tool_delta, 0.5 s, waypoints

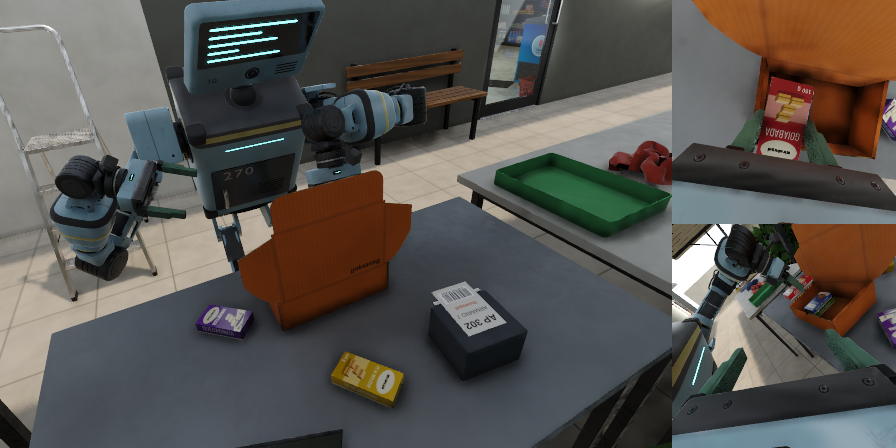R -353 364 726, 95 28 11, 0 37 -93, 110. L -8 432 689, 15 92 -35, -92 0 -39, 54. Base. Camera 572, -3 54 84, 100 6 0

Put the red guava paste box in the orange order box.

R500500500 L515618544501500495498 B500500500
